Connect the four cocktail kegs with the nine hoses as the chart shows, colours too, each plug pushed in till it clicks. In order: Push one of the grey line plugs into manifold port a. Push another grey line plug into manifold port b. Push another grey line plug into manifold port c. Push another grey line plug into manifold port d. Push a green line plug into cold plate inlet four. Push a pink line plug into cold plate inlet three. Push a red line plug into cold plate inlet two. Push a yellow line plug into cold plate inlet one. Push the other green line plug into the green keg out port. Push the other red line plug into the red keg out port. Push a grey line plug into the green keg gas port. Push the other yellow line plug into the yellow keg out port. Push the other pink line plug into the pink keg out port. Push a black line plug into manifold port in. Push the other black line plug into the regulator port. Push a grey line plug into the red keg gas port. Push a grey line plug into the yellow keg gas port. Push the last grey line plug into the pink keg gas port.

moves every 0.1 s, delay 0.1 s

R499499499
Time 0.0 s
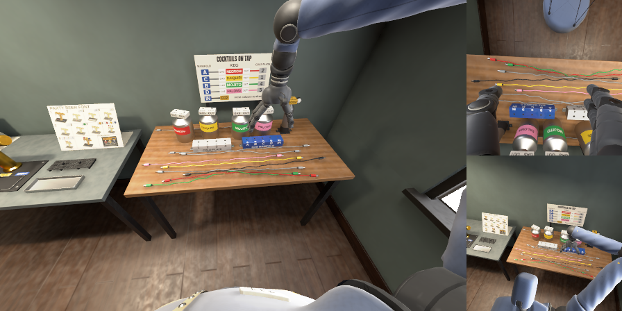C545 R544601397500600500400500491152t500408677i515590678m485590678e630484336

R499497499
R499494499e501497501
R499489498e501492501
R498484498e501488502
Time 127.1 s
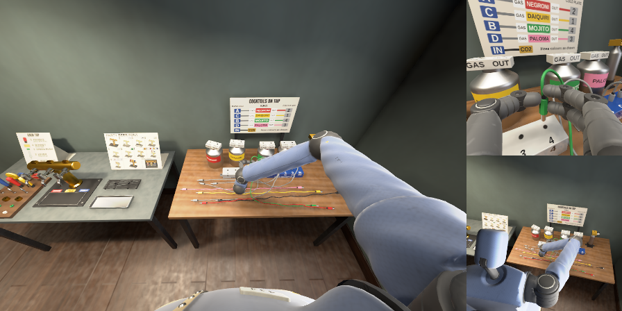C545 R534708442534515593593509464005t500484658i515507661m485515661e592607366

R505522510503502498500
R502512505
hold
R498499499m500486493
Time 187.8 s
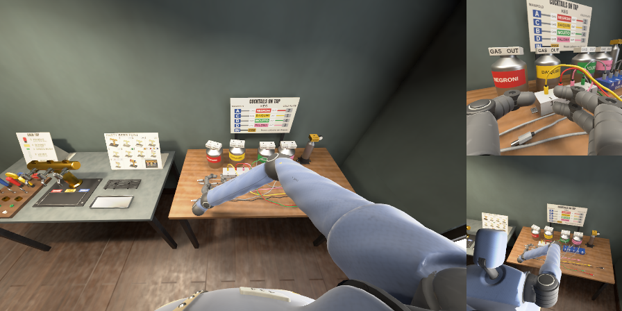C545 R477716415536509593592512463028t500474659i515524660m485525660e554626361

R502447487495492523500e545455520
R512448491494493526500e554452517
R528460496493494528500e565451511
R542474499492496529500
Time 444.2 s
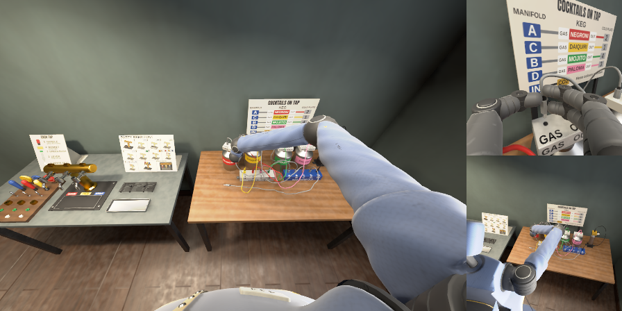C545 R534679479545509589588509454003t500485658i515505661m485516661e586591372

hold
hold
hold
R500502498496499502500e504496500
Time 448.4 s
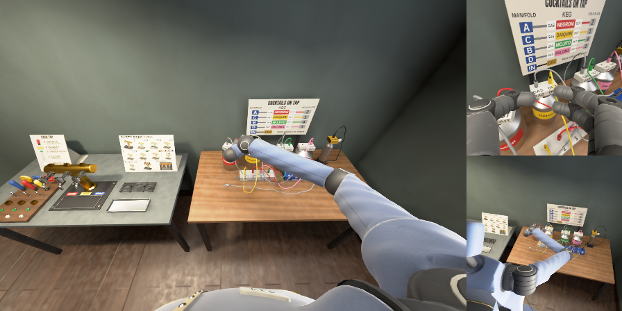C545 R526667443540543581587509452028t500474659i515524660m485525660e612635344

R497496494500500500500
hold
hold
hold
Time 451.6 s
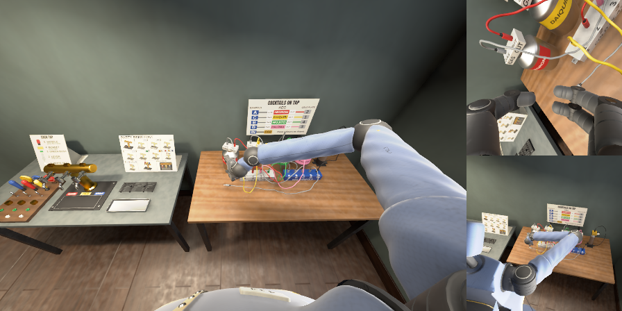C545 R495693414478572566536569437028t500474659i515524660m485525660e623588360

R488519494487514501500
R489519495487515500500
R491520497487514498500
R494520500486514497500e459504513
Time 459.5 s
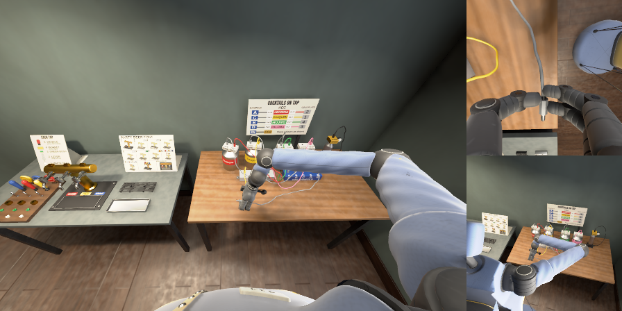C545 R518708365477597503489501401004t500484658i515506660m485515660e640607343

R514468500500499502500
R507482500
hold
R498498500
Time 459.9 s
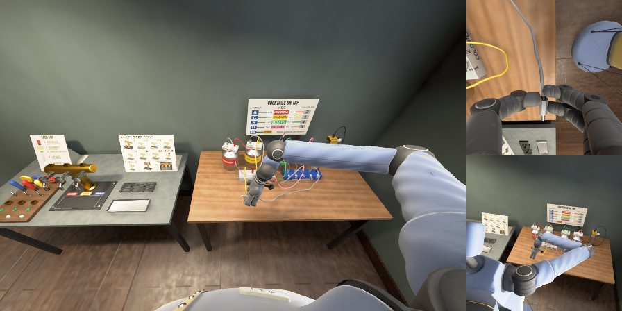C545 R523698365474597503489501401004t500484658i515506660m485515660e649599340

hold
hold
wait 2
B500499500
B499496501
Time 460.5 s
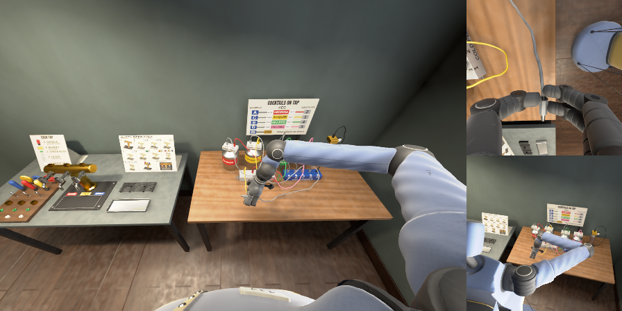C545 R523698365474597503490500401004t500484658i515506660m485515660e649599340

B498490502
B497484504
B497479505
B496475505
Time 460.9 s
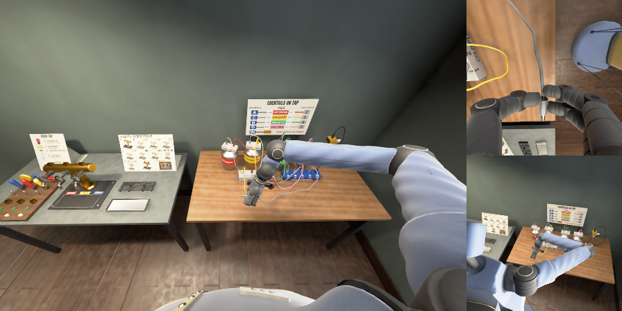C545 R523698365475597503490500401004t500484658i515506660m485515660e651599339

B495470506
B494465508
R499498499 B493461509
B493458509
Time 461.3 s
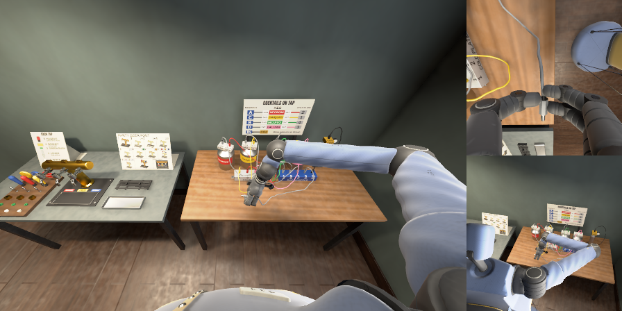C545 R523698365475597503490500401004t500484658i515506660m485515660e651599340

B493455509
B492453510
B492452510
B492451510
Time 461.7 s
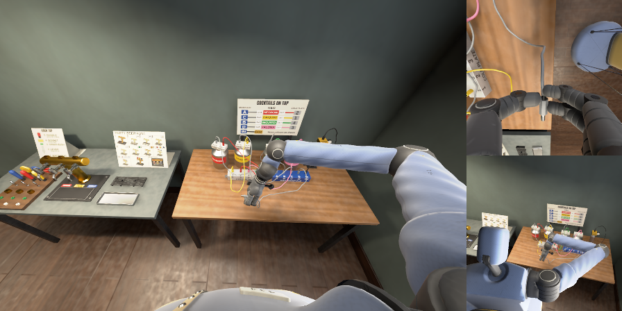C545 R523698365475597503489500401004t500484658i515506660m485515660e651599340

B492451511
B492451511
B492452510
B492454509
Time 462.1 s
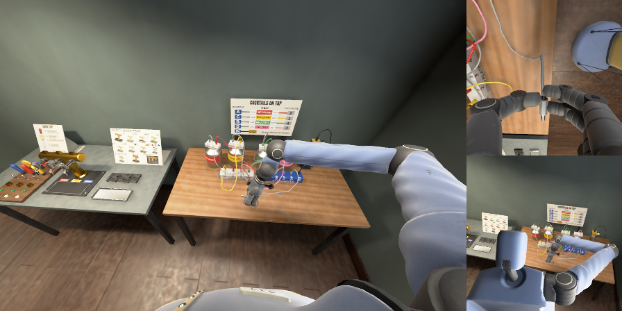C545 R523698365474597503490500401004t500484658i515506660m485515660e649599340

B493457509
B493459509
B493463508
B494467507
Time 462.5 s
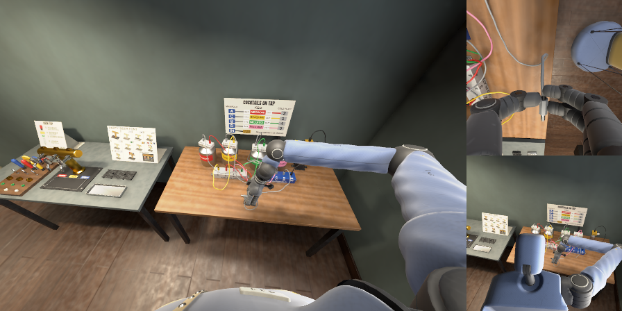C545 R522698365474597503490500401004t500484658i515506660m485515660e650599340

B496471506
B496476505
Rt500513493i500488493m500487494 B497482504
Rt500511494i500489494m500489495 B498487503
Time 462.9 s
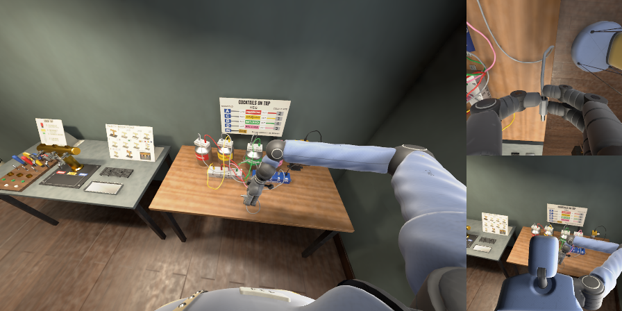C545 R522698365474597503490500401004t500484658i515506660m485515660e648599340

B499493502
Rm500488494
hold
hold
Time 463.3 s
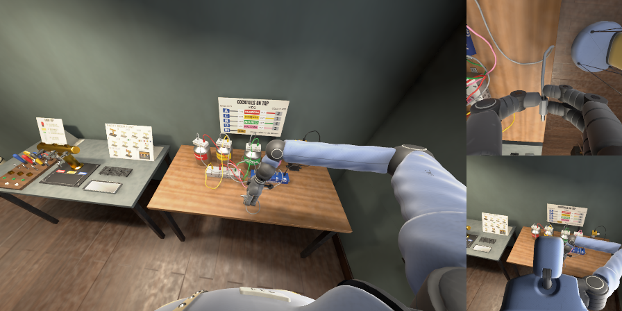C545 R522698365474597503490500401005t500484658i515506661m485515661e648599340

hold
hold
R503487507504495498500
R505476516509491496500
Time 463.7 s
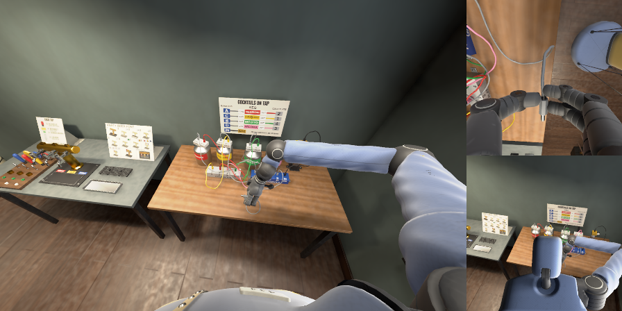C545 R523698365475597503490500401005t500484658i515506661m485515661e649599340

R506473520511489495500t500513493i500487492m500487493
R507474521512488495500t500512494i500489493m500488494
R508477521513488494500t500513493i500487492m500487493
R509480521513488493500t500515492i500486491m500486493
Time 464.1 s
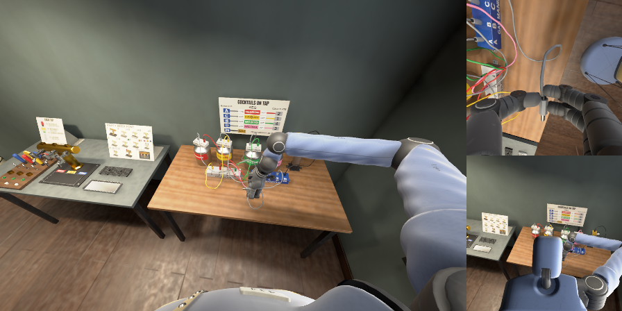C545 R525689372478597512503513401005t500484658i515506661m485515661e649593342

R509486521513489493500t500516491i500485490m500484492
R509489523513489493500
R508493521513489492500
R508494520514490492500e503496498
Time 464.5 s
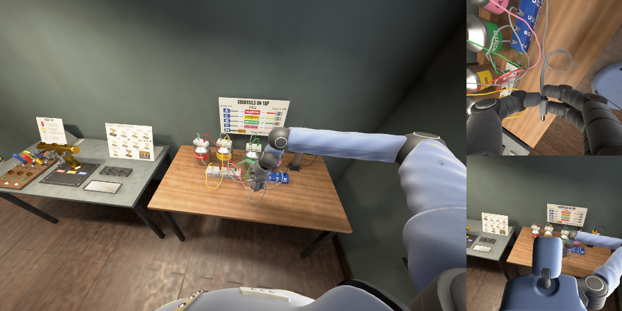C545 R530681384484594529525533409004t500484658i515506661m485515661e650588342

R508495520514490491500e504497498
R508495519514491491500e503500497
R507496518514492490500
R507496518514492490500
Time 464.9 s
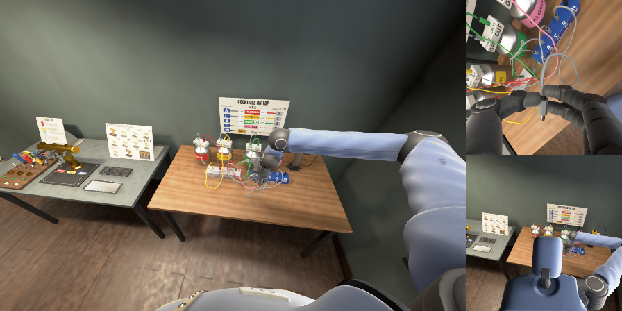C545 R534680393489589544541544420004t500484658i515506661m485515661e650587343

R507496518513492489500
R507496517513493488500
R506496516513494488500
R506496516513494488500
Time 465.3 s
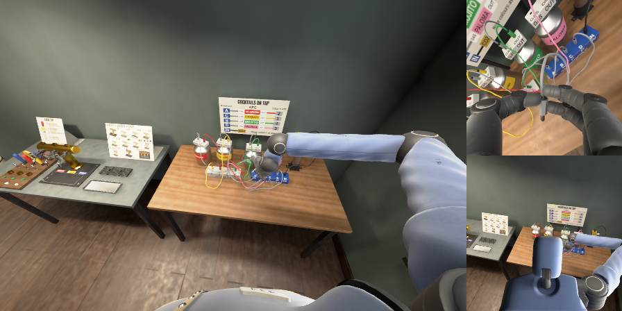C545 R538678403497579561559551438004t500484658i515506661m485515661e649588343

R506496516513495487500
R506496516513495487500
R505497516513496486500e498496503
R505496516512497486500e493488508
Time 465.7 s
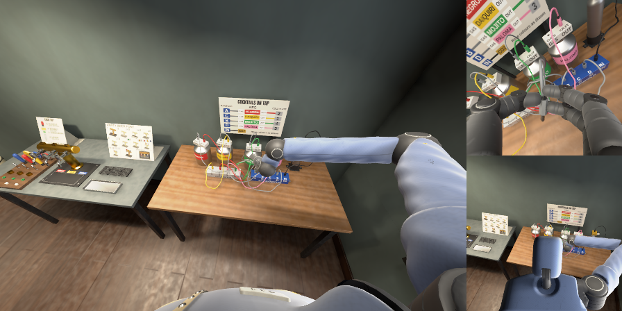C545 R542677411504566575574548453004t500484658i515506661m485515661e648589344

R504496515512498486500
R505497515512499485500
R504496516511500485500
R504495517511500485500
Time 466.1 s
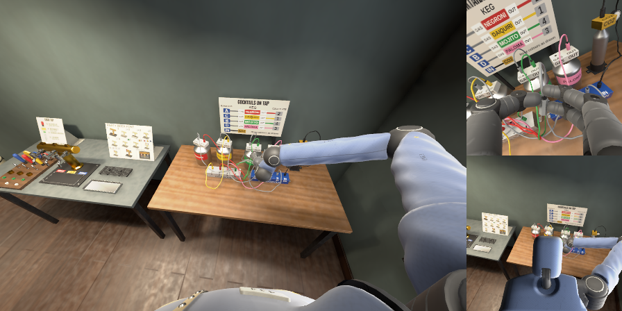C545 R545676420514550586585539463004t500484658i515506661m485515661e643585349

R505496517511501484500
R505496518511502484500
R506500518510503484500
R506499519510503484500
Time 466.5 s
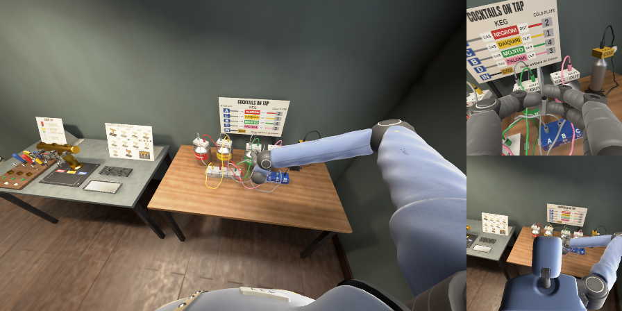C545 R548675427523534591591526468004t500484658i515506661m485515661e634585355

R507501520510504485500
R507501521510505485500
R508502524510505486500
R509503525508504489500
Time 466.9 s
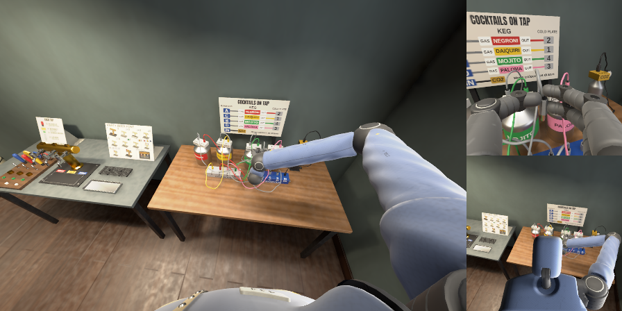C545 R552675438535511593593507465004t500484658i515506661m485515661e624591359

R508502524505503494500
R508501520
R505500511
R501498503500500500500
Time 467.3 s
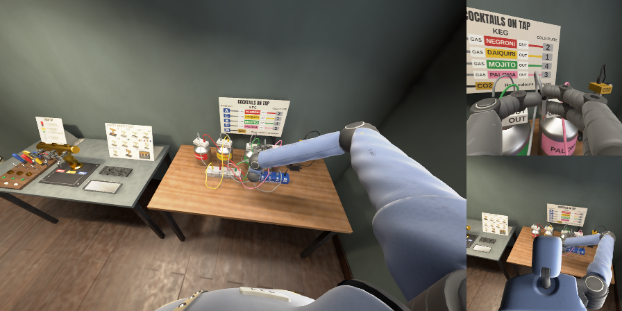C545 R557676448539500592592500461004t500484658i515506661m485515661e616591363

Rt500515492i500486491m500485492
Rt500511494i500489493m500488494
hold
hold
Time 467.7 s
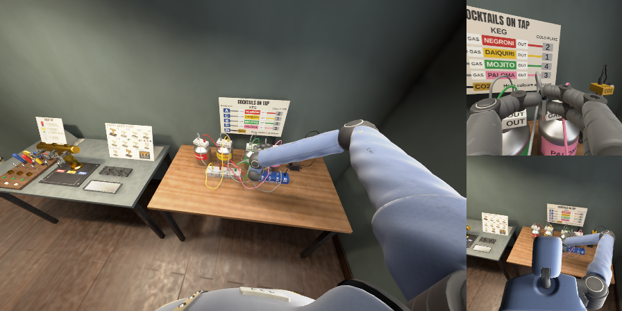C545 R557676450539500592592500461004t500484658i515506661m485515661e615591363

hold
R502500507
R506501516
R507500521t500513493i500488492
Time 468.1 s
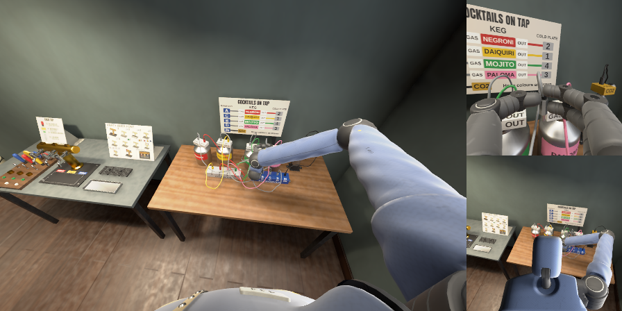C545 R558677452539499592592500461004t500484658i515506661m485515661e614590364

R509501521t500514492i500487491m500486492
R511500520t500516491i500486490m500485492
R514499518499500501500i500485490m500484492
R516499515
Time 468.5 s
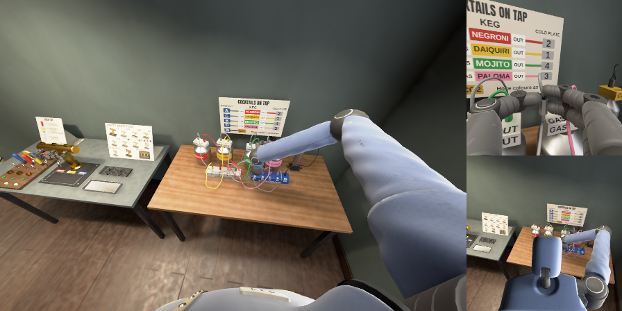C545 R563678462539499592592500461004t500484658i515506661m485515661e607583368

R518499514
R517499511499501500500
R514497508
R508498503
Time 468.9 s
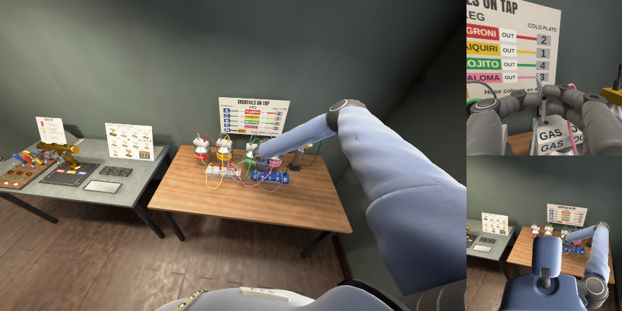C545 R571678468539500592592501461004t500484658i515506661m485515661e602575371

hold
hold
hold
hold
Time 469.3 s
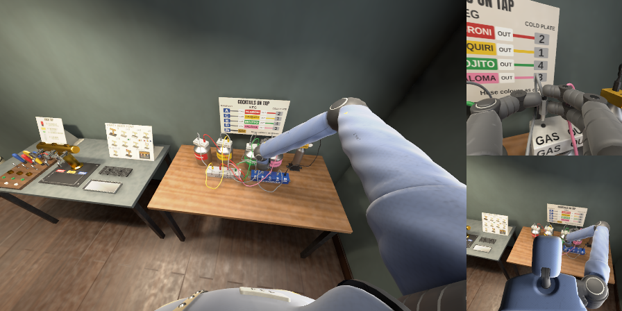C545 R572678469539501592592501461004t500484658i515505661m485515661e601574371

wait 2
Rt500513493i500488492m500487493
Rt500512494i500489493m500488494
Rt500513493i500488492m500487493
R499499499499500499500t500516491i500486490m500485492
R499502502495500495500t500514492i500487491m500486492
R498504504492500492500t500512494i500489493m500488494e484492506
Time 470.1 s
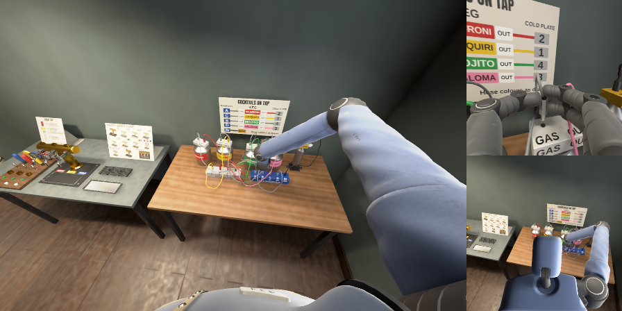C545 R572678469539501592592500461004t500484658i515506661m485515661e601574371

R498502503494500494500t500513493i500488492m500487493e488494503
R499499499497500497500t500515492i500486491m500485492
R499498498t500514492i500487491m500486492
Rt500512494i500489493m500488494
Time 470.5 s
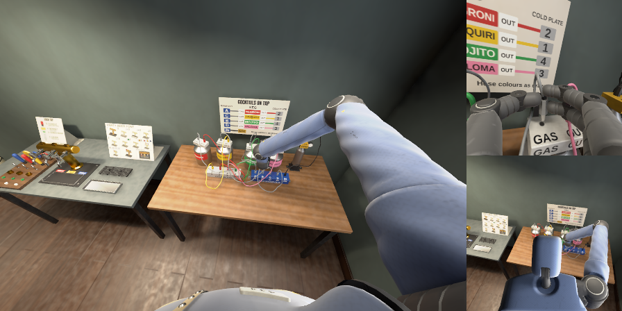C545 R572680470540505592591489461004t500484658i515506661m485515661e599572372

Rt500513493i500488492m500487493
Rt500512494i500489493m500488494
hold
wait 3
R499501499
